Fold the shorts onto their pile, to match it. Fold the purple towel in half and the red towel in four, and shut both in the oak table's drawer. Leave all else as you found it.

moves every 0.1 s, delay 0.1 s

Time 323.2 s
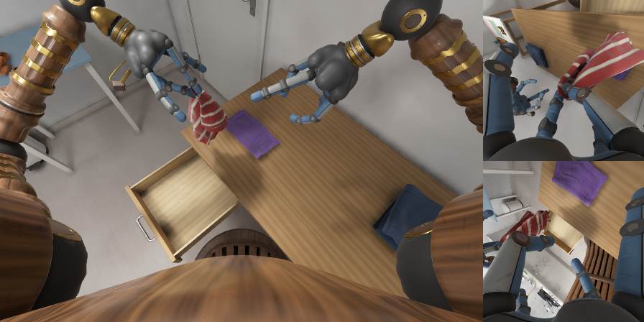C563 R535611349444583503530524408055t500462679i643500660m500537679r355500658e655598297 L467607359569569479429571497000t500510682i615500677m500491684r385500677e357607305 E500563

R502507494499505506500 L502496500509510503500e503486513
R502507493499505505500 L502495500509511503500
R501507494499504505500 L502495500509511503500
R501508494499504506500 L502496500509510504500
R501508494499504505500 L502497499508509503500
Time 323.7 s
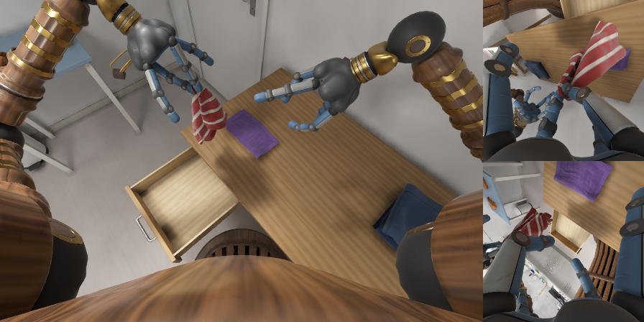C563 R536615346436577507520525405055t500462679i643500660m500537679r355500658e656609287 L468605360560577478427564524000t500510682i615500677m500491684r385500677e359600312 E500563

R500504496499503503500 L501497498505506502500
R499501498500501501500
hold
R500499499
hold
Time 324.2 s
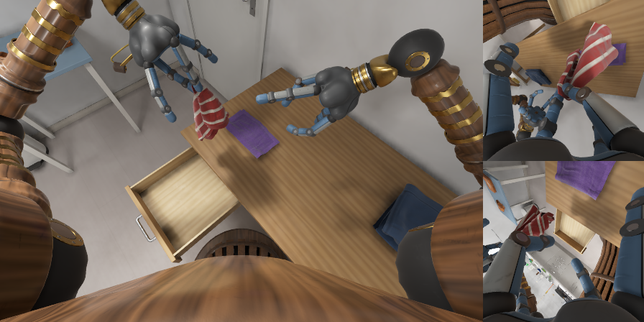C563 R536618345432573509515525404055t500462679i643500660m500537679r355500658e655615281 L468604360555580479428559535000t500510682i615500677m500491684r385500677e360597314 E500563

hold
L500500499
R499499499 L499500499
hold
hold
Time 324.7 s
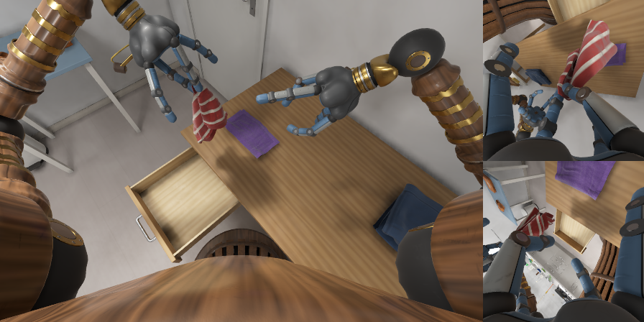C563 R536617345432573509515525404055t500462679i643500660m500537679r355500658e655615281 L468605360556580479428559535000t500510682i615500677m500491684r385500677e360597314 E500563

hold
hold
hold
R500504496500502502500 L501498499504505501500
R500507494499504505500 L502497499508510503500
